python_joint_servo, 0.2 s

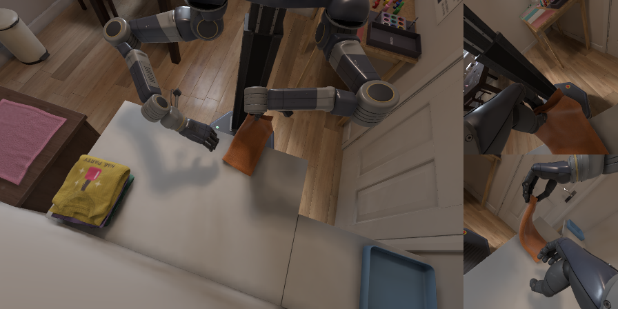R joints 80 73 -103 105 114 -60 -70, 367 -190 870, 2 17 -98, 10 98 17, 44, tips 15 17 124, 21 76 125, 4 76 125, -13 77 122, -27 80 109. L joints 5 93 -100 96 125 -89 -107, 265 1 921, 6 -1 -100, 97 -24 6, 1, tips 16 -42 122, 21 -58 126, 4 -57 125, -13 -52 122, -27 -53 109. Torso joints 550. Base. Camera 753 -114 1615, -41 4 -91, -7 99 7
right.servo_j([1.394, 1.273, -1.792, 1.839, 1.989, -1.050, -1.228])
right.gripper.move(0.044)
right.move_thumb(0.015, 0.017, 0.124)
right.move_index(0.021, 0.076, 0.125)
right.move_middle(0.004, 0.076, 0.125)
right.move_ring(-0.013, 0.077, 0.122)
right.move_little(-0.027, 0.080, 0.109)
left.servo_j([0.091, 1.631, -1.753, 1.669, 2.177, -1.549, -1.872])
left.gripper.move(0.001)
left.move_thumb(0.016, -0.042, 0.122)
left.move_index(0.021, -0.058, 0.126)
left.move_middle(0.004, -0.057, 0.125)
left.move_ring(-0.013, -0.052, 0.122)
left.move_little(-0.027, -0.053, 0.109)
torso.move(0.550)
base.move(0.000, 0.000, 0.000)

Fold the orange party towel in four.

right.move_thumb(0.015, 0.018, 0.124)
right.move_ring(-0.013, 0.078, 0.122)
left.servo_j([0.090, 1.613, -1.756, 1.697, 2.171, -1.531, -1.848])
left.gripper.move(0.000)
left.move_thumb(0.017, -0.053, 0.118)
left.move_index(0.021, -0.049, 0.122)
left.move_middle(0.004, -0.053, 0.123)
